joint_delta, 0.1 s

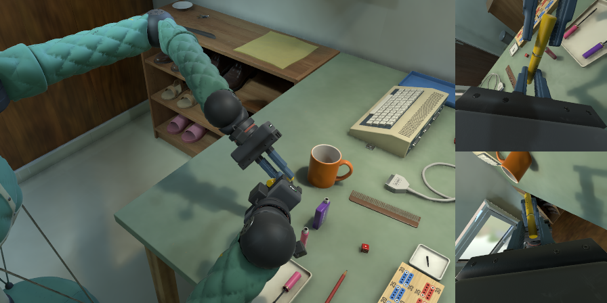R joints 43 13 -16 104 -99 83 95, 813 -13 185, 16 93 -33, -62 -17 -77, 27. L joints 91 45 -90 114 -129 44 -12, 842 42 151, 67 -51 -53, -67 -10 -74, 15. Torso joints 510. Camera 723 -579 759, -1 76 -65, 100 1 -1

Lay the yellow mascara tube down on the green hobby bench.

R440461541554416425751500 L500500500500500500500485
